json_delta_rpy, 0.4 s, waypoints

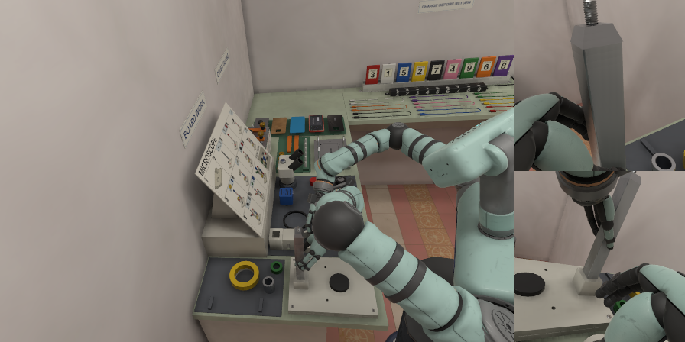R 482 -59 894, -32 35 -88, 36 90 23, 67, tips 12 0 105, 18 79 106, 3 79 105. L 496 102 938, 60 24 -77, 30 -95 -6, 30, tips 13 -16 104, 17 -59 106, 5 -58 105. Base. Camera 275 596 1681, 42 -66 -62, -88 -45 -12

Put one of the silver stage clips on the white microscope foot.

{"right": {"thumb": {"thumb_x": 0.1, "thumb_y": -0.6, "thumb_z": -0.1}, "index": {"index_x": 0.0, "index_y": -0.1, "index_z": 0.0}, "middle": {"middle_x": 0.1, "middle_y": -0.1, "middle_z": -0.1}}, "left": {"position": {"x": -43.7, "y": -10.5, "z": 35.0}, "grip": 0.52, "thumb": {"thumb_x": 0.0, "thumb_y": 4.6, "thumb_z": -0.2}, "index": {"index_x": 0.1, "index_y": -6.7, "index_z": 0.0}, "middle": {"middle_x": -1.4, "middle_y": -7.8, "middle_z": 0.0}}, "base": {"forward": 0.1, "left": -0.1, "turn_left": 0.0}}
